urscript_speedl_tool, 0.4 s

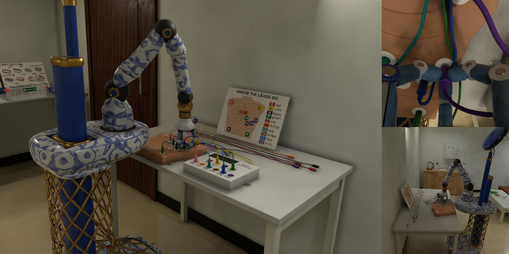R -17 551 1556, 1 100 -1, 39 -1 -92, 7, tips 0 -13 132, 10 6 132, -9 5 132. Base. Camera 614, 1 28 96, 100 -3 0

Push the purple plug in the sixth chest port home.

speedl(in_tool([0.001, 0.000, 0.016, 0.00, 0.00, 0.00]), a=5)
rq_move(255)
set_thumb([0.000, 0.003, -0.003])
set_index([-0.002, -0.002, -0.003])
set_middle([0.003, -0.001, -0.002])
set_base([0.000, 0.000, 0.000])
